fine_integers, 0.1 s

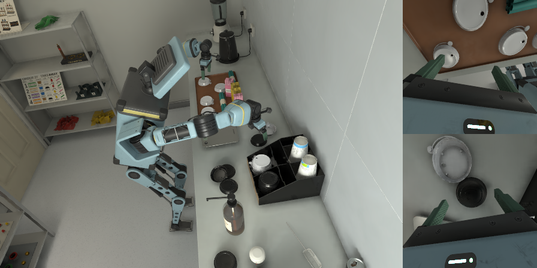R 640 -73 67, 17 10 -98, 50 -86 0, 107. L 356 509 127, -13 -6 -99, -34 -93 10, 110. Base. Camera 479 -1173 1165, -10 72 -69, 99 0 -15
64013,-7303,6734,-29696,-8023,-3012,10698,35592,50924,12681,30035,-5425,-1749,11000,0,0,0

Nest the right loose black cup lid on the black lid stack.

64035,-7305,6723,-29689,-8064,-3006,10698,34357,53623,10925,30554,-1465,-2245,11000,0,1,0
